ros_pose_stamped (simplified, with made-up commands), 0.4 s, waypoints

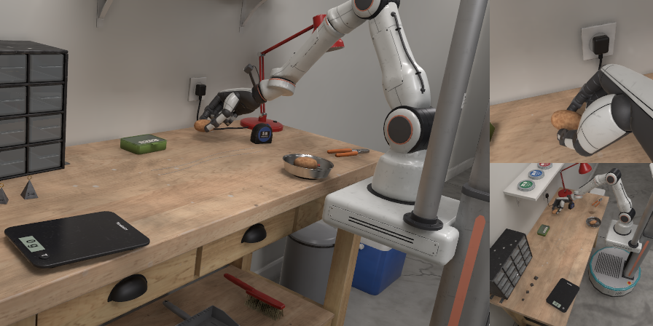R 749 -4 56, 30 60 -74, 90 -43 2, 17, tips 21 39 177, 22 93 178, 9 62 98, -14 57 87, -30 57 79. Camera -405 1377 473, 55 -78 -28, -79 -60 12
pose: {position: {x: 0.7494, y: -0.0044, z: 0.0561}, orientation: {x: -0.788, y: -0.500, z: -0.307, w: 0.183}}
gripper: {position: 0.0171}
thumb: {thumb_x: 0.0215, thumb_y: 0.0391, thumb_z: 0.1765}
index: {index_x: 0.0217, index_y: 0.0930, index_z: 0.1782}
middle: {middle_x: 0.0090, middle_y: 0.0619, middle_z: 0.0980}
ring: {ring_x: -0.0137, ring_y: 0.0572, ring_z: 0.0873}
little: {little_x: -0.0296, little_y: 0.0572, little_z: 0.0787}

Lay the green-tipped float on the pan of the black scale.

pose: {position: {x: 0.7117, y: 0.0703, z: 0.0853}, orientation: {x: -0.779, y: -0.516, z: -0.301, w: 0.190}}
gripper: {position: 0.0022}
thumb: {thumb_x: 0.0222, thumb_y: 0.0482, thumb_z: 0.1747}
index: {index_x: 0.0227, index_y: 0.0843, index_z: 0.1763}
middle: {middle_x: 0.0090, middle_y: 0.0619, middle_z: 0.0922}
ring: {ring_x: -0.0141, ring_y: 0.0584, ring_z: 0.0815}
little: {little_x: -0.0300, little_y: 0.0586, little_z: 0.0742}
